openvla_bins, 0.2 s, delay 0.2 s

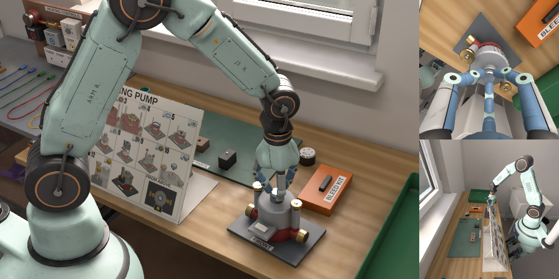R 155 117 1165, 7 80 59, 91 20 -37, 19, tips 0 -18 146, 16 8 146, -15 9 146. Base. Camera 936, -7 -80 -59

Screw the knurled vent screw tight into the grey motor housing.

128 128 128 133 194 177 8 128 128 128 128 128 128 128 128 128 128 128 128
